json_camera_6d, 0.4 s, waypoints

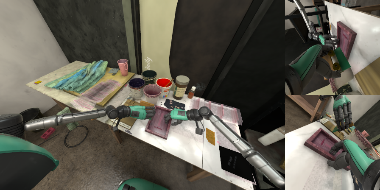R 179 181 634, -20 64 75, -90 -42 12, 25, tips 15 27 124, 24 67 126, 6 67 125, -10 40 66, -21 39 59. L 19 99 615, 39 -14 91, -89 -29 34, 83, tips 16 0 124, 21 -98 125, 4 -98 125, -12 -97 122, -27 -95 107. Base. Camera 595, -4 -72 -69
{"right": {"position": [0.179, 0.181, 0.634], "rotation": [-0.390, 0.646, -0.656, -0.898, -0.423, 0.117], "gripper": 0.025, "thumb": [0.015, 0.027, 0.124], "index": [0.024, 0.067, 0.126], "middle": [0.006, 0.067, 0.125], "ring": [-0.010, 0.040, 0.066], "little": [-0.021, 0.039, 0.059]}, "left": {"position": [0.019, 0.099, 0.615], "rotation": [-0.215, 0.947, 0.239, -0.894, -0.290, 0.343], "gripper": 0.083, "thumb": [0.016, 0.000, 0.124], "index": [0.021, -0.098, 0.125], "middle": [0.004, -0.098, 0.125], "ring": [-0.012, -0.097, 0.122], "little": [-0.027, -0.095, 0.107]}, "base": [0.000, 0.000, 0.000]}

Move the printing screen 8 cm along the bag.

{"right": {"position": [0.179, 0.180, 0.633], "rotation": [-0.389, 0.641, -0.661, -0.897, -0.427, 0.115], "gripper": 0.013, "thumb": [0.015, 0.033, 0.124], "index": [0.024, 0.061, 0.126], "middle": [0.006, 0.062, 0.125], "ring": [-0.010, 0.040, 0.066], "little": [-0.021, 0.039, 0.059]}, "left": {"position": [0.019, 0.098, 0.615], "rotation": [-0.215, 0.947, 0.239, -0.893, -0.289, 0.343], "gripper": 0.068, "thumb": [0.016, -0.048, 0.116], "index": [0.020, -0.064, 0.124], "middle": [0.004, -0.088, 0.125], "ring": [-0.012, -0.091, 0.122], "little": [-0.027, -0.092, 0.109]}, "base": [0.000, 0.000, 0.000]}
